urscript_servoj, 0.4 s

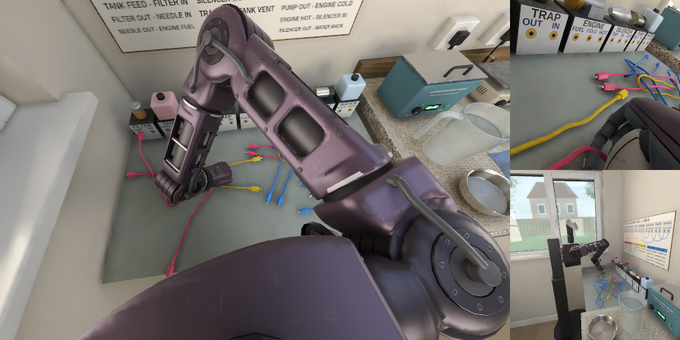R joints 101 -11 -135 110 -97 81 21, 386 -1 6, 23 6 -97, 24 -97 0, 0, tips 16 33 89, 16 45 90, 6 38 53, -8 34 48, -18 35 43. Torso joints 641. Base. Head -19 62. Camera 112 -22 523, 44 -16 -88, -33 -94 0
servoj([1.7712, -0.1880, -2.3565, 1.9272, -1.7015, 1.4176, 0.3627])
rq_move(255)
set_thumb([0.016, 0.033, 0.089])
set_index([0.016, 0.045, 0.090])
set_middle([0.006, 0.038, 0.053])
set_ring([-0.008, 0.034, 0.048])
set_little([-0.018, 0.035, 0.043])
set_torso([0.641])
set_base([0.000, 0.000, 0.0000])
set_head([-0.3386, 1.0835])

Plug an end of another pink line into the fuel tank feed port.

servoj([1.8988, -0.1709, -2.3037, 1.9973, -1.6123, 1.4121, 0.3321])
set_thumb([0.016, 0.042, 0.085])
set_index([0.018, 0.035, 0.085])
set_middle([0.006, 0.038, 0.052])
set_ring([-0.009, 0.035, 0.047])
set_torso([0.640])
set_base([0.000, 0.000, -0.0005])
set_head([-0.3367, 1.0828])
